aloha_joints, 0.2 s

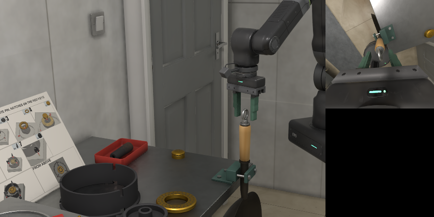R joints -27 26 96 0 57 1, 469 134 219, 0 0 -100, 43 -90 0, 51. Torso joints 491. Base. Camera 1131 1500 688, -27 -92 -28, -96 29 -3
[-0.470, 0.462, 1.675, -0.004, 1.003, 0.023, 0.46, 0.491, 0.000, 0.000, 0.000]

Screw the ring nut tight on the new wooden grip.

[-0.472, 0.461, 1.674, -0.004, 1.004, -0.455, 0.46, 0.491, 0.000, 0.000, 0.000]
